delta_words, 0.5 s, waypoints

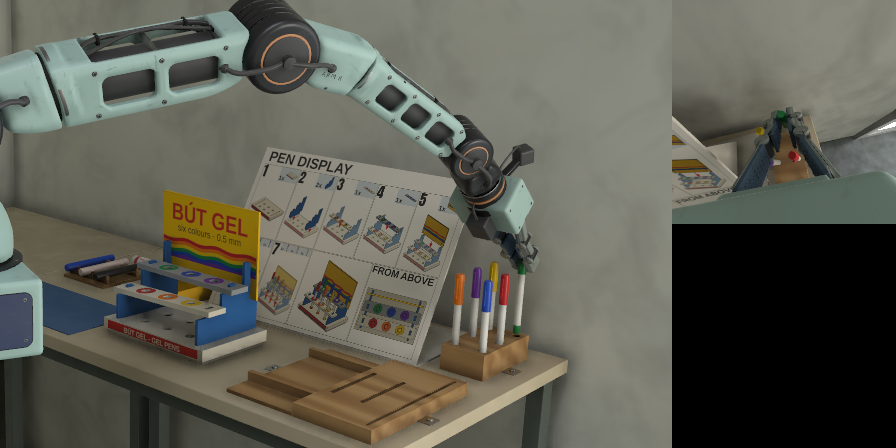R 305 422 1631, 45 68 58, 79 0 -62, 11. Base. Camera 567, 1 23 97, 100 -5 0

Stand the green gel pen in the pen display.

R left 28 up 111 near 6 tipaway 0 close 11 B500500500
